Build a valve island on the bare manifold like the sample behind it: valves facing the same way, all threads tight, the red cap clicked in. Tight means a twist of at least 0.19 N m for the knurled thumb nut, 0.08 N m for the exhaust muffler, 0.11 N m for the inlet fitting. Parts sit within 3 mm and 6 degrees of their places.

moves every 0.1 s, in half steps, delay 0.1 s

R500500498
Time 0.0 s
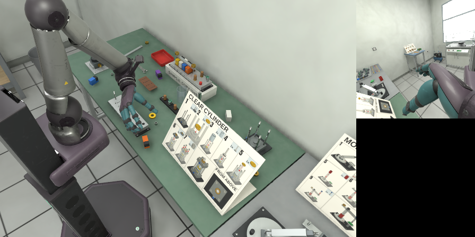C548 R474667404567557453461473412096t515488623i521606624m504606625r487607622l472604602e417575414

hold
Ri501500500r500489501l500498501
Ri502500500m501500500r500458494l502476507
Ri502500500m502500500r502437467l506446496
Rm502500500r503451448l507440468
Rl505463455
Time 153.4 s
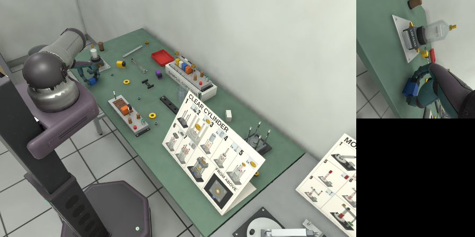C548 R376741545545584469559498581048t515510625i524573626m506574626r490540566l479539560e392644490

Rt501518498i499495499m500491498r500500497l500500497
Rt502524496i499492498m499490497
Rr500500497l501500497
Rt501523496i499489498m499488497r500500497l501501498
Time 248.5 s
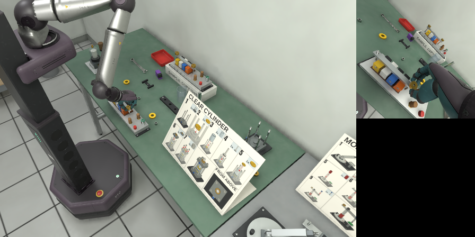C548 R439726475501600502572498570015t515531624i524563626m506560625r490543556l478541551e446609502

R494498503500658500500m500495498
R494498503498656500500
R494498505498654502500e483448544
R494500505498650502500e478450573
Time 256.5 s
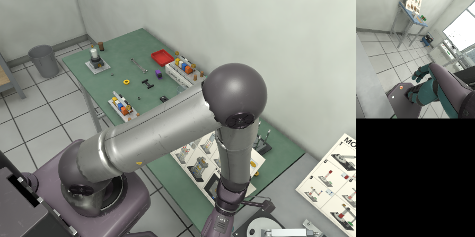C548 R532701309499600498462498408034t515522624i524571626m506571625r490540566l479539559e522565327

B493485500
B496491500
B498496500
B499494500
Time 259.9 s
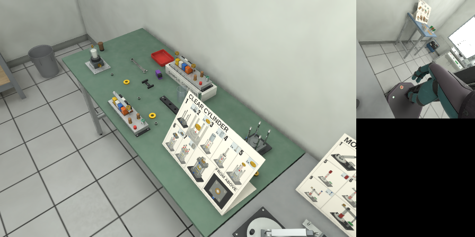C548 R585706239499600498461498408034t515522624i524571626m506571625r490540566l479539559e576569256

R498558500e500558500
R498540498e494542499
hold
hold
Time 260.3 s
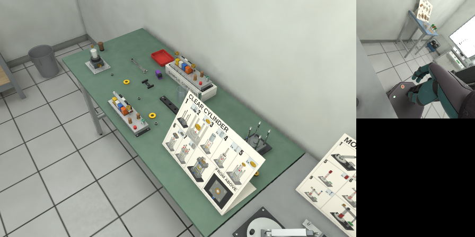C548 R585715239500600498461498408034t515522624i524571626m506571625r490540566l479539559e576579256

hold
hold
hold
R498490500t500494500i500507500m500507500
R498476500
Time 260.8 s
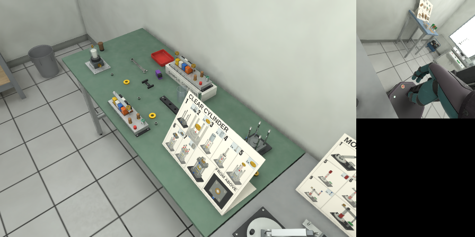C548 R585716239500600498461498408037t515521624i524573626m506573625r490540566l479539559e576580256

R498442500m500505500
R500410500
R498386500
R496378502500498500500
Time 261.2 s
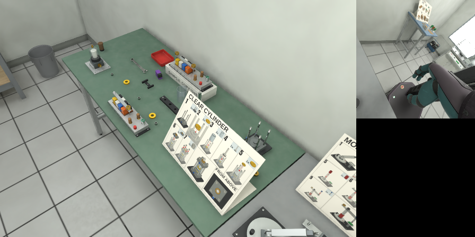C548 R585707239500600498461498408046t515516624i524578626m506578625r490540566l479539559e571574255

R498396514500488500500
R498422534500472502500
R497454569500446502500
R499476603500420502500
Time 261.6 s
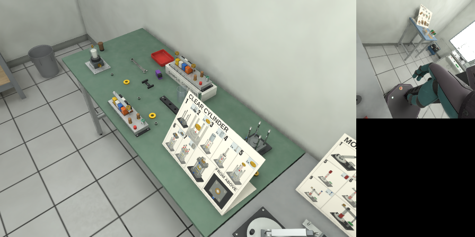C548 R585691243500600498472498404046t515516624i524578626m506578625r490540566l479539559e556561254

R498490633502396502500
R499496653502382502500
R498500663502374502500
R496500667502370502500
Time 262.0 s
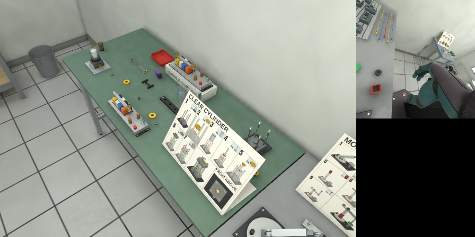C548 R585690265499600499530499405047t515516624i524578626m506578625r490540566l479539559e552558263

R496500667502370502500
R496500667504370502500
R496500667504370502500
R496500667504368502500e498502518
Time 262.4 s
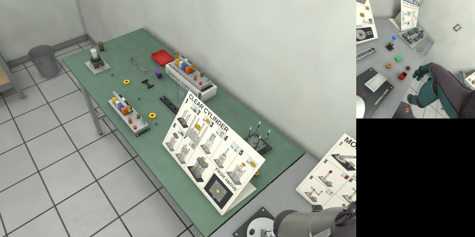C548 R585690288499600499579500439047t515516624i524578626m506578625r490540566l479539559e550558269

R496498667504368502500e505506511
R496498667504368500500e515510506
R498498667506368499500e523516506
R498498667506368499500e533522504
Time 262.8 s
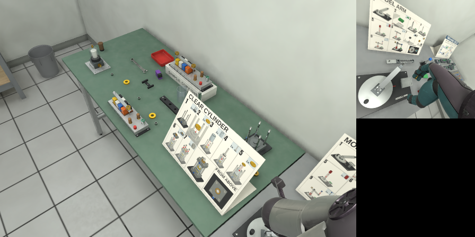C548 R585690314498600499600502505047t515516624i524578626m506578625r490540566l479539559e550559272

R498498665504368500500e543530505
R500498665504370500500
R502498665504370500500
R502498665506370499500
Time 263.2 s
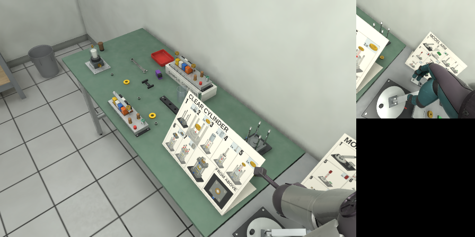C548 R585690344498600500567501574047t515516624i524578626m506578625r490540566l479539559e557564275

R502496663506368499500
R504496663506368499500
R504498663506370499500
R505500658504372498500e551618603
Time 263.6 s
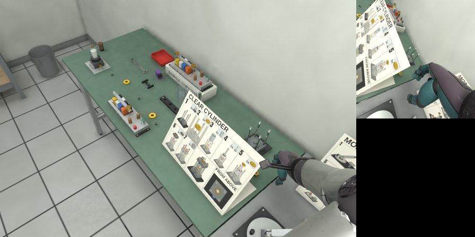C548 R584690370498600501502499600047t515516624i524578626m506578625r490540566l479539559e564574286

R504508644504382498500e542630608
R505518624504398498500e530638607
R504544588504426500500
R502570554502452500500
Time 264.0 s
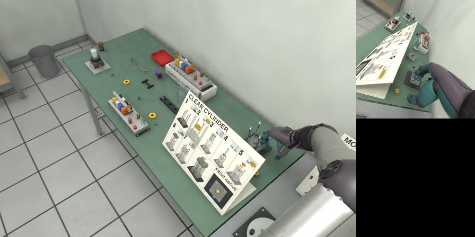C548 R585691390499600501451498587047t515516624i524578626m506578625r490540566l479539559e569589299

R501596526502474500500
R499612510
R500622502
R500626500
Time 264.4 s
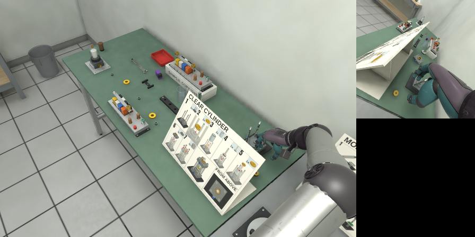C548 R585708395498600502438498578047t515516624i524578626m506578625r490540566l479539559e572610308

R500628498
R498628498
R498618496
R498604496
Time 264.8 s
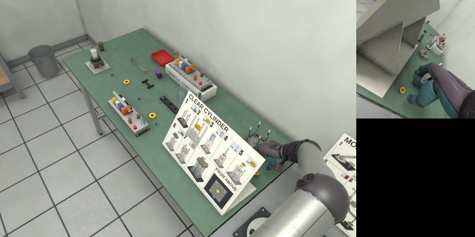C548 R585728395498600502438497578047t515516624i524578626m506578625r490540566l479539559e573625311

R500578496
R500550498
R500526498
hold
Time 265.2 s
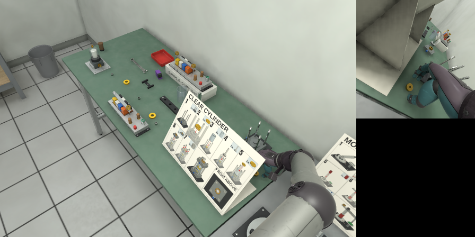C548 R585738395498600502438497578047t515516624i524578626m506578625r490540566l479539559e573633312

hold
hold
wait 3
R500504498t500506500i500494500m500495500
R498510498
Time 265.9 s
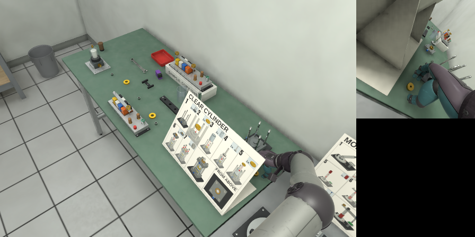C548 R585739395498600502438497578044t515517624i524577626m506577625r490540566l479539559e573634312

R498520498t500506500i500494500m500495500
R498524498t500504500i500494500m500495500
R498522498t500504500i500494500m500495500
R498518498t500504500i500493500m500495500
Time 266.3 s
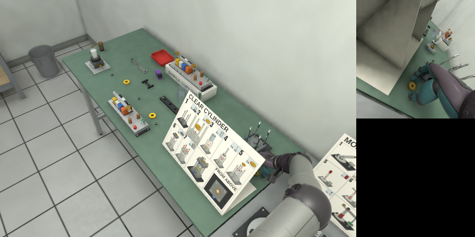C548 R585742395498600502438497578030t515524624i524568626m506570625r490540566l479539559e572638313

R500510498t500504500i500493500m500495500
Rt500504500i500493500m500495500
Rt500504500i499493500m500495500
Rt500505500i499497499m500495500
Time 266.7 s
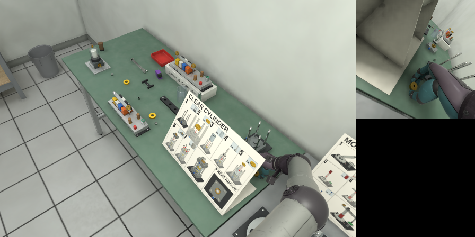C548 R585744395498600502438497578020t515528624i524561626m506564625r490540566l479539559e572639313

Rt500499500i499499499m500495500
Rt501505499i499495499m500498499
Rt501512497i499491498m500496498r500500498l500501498
Rt501515496r500500497l501500497
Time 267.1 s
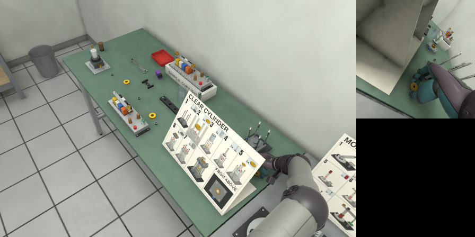C548 R585744395498600502438497578018t515528625i524560626m506562626r490540566l479539559e572639313

Rm500496498r500500497l501500497
Rr500500497l501500497
Rm500495497r500500497
R498498498r500500497l500500498
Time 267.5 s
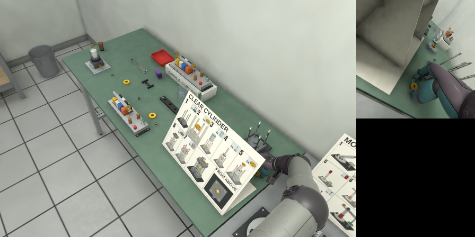C548 R585744395498600502438497578016t514529624i524559626m506562625r490540561l479539555e572639313

R498488498r500500497l500500498
R498472498
R500438498t502513496r500501498l500501498
R500404498
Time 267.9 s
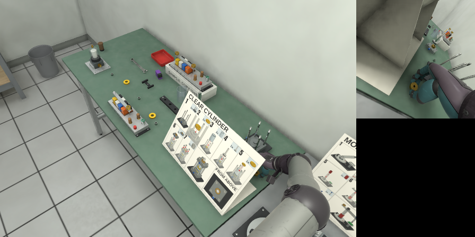C548 R585740395498600502438497578016t514529624i524559626m506562625r491540558l479540553e573636313

R500376498
R500360498i498492497r499501499l500501499
R500352498
R500352496e486390485
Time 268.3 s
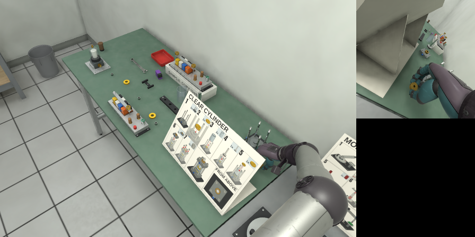C548 R585724395499600502438497578016t514529624i524559626m506562625r490541557l479541552e574624311

R500354496t503513497m499495499r500501499l500501499
R500364496
R498390498
R498424496
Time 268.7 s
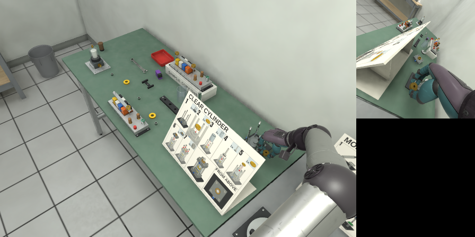C548 R585700395499600502438497578016t515529624i524559626m506561625r490542556l478542551e571604307

R500456498t502514496r500501500
Rm500495498
Rt502515496
Ri499491497
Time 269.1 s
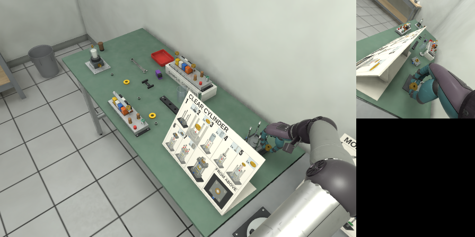C548 R585695395498600502438497578016t515529624i524559626m506561625r490543556l478542551e570601306

hold
hold
hold
B500501500
B501506500
